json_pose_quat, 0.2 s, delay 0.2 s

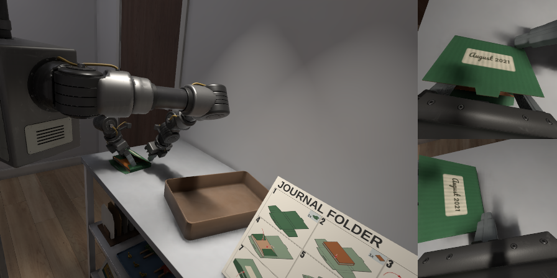R 540 -129 37, 19 54 -82, 95 -32 0, 0. L 474 -46 32, 44 -17 -88, -37 -93 0, 101. Base. Camera -329 -741 561, 87 34 -35, 41 -90 14
{"right": {"position": [0.540, -0.129, 0.037], "rotation": [0.171, -0.776, -0.557, -0.243], "gripper": 0.000}, "left": {"position": [0.474, -0.046, 0.032], "rotation": [0.046, 0.953, -0.181, 0.241], "gripper": 0.101}, "base": [0.000, 0.000, 0.000]}

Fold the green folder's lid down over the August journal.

{"right": {"position": [0.528, -0.102, 0.053], "rotation": [0.175, -0.775, -0.557, -0.242]}, "left": {"position": [0.476, -0.046, 0.027], "rotation": [0.045, 0.953, -0.180, 0.239]}}
